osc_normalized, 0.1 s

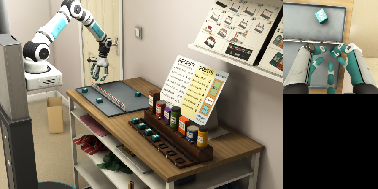R 543 258 75, -24 0 -97, 75 64 -18, 44, tips 0 -30 147, 28 -9 146, 18 24 147, -17 24 146, -29 -9 146. Base. Camera -545 -2239 1003, 46 81 -36, 87 -50 0

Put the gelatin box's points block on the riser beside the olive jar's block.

[0.003, 0.039, -0.023, 0.010, 0.001, 0.022, 0.45, 0.000, 0.000, 0.000, 0.000, 0.000, 0.000, 0.000, 0.000, 0.000, 0.000, 0.000, 0.000, 0.000, 0.000, 0.000, 0.000, 0.000, 0.000]
